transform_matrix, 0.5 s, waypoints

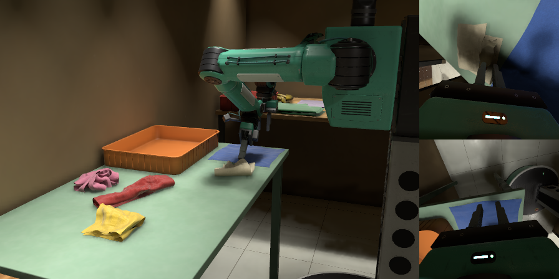R 428 -289 85, 0 1 -100, -100 1 0, 30. L 441 -6 32, 1 62 -79, 17 -78 -61, 16. Base. Camera 19 1396 489, 35 -90 -26, -93 -36 -1
right matrix: -0.011 -1.000 0.000 0.428 -1.000 0.011 0.005 -0.289 -0.005 0.000 -1.000 0.085; gripper: 0.030
left matrix: 0.985 0.169 0.013 0.441 0.125 -0.776 0.618 -0.006 0.115 -0.607 -0.786 0.032; gripper: 0.016
base: 0.000 0.000 0.000

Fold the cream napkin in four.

right matrix: -0.011 -1.000 0.000 0.428 -1.000 0.011 0.004 -0.289 -0.004 0.000 -1.000 0.085
left matrix: 0.994 0.107 0.014 0.456 0.099 -0.955 0.280 -0.003 0.043 -0.277 -0.960 0.089; gripper: 0.023
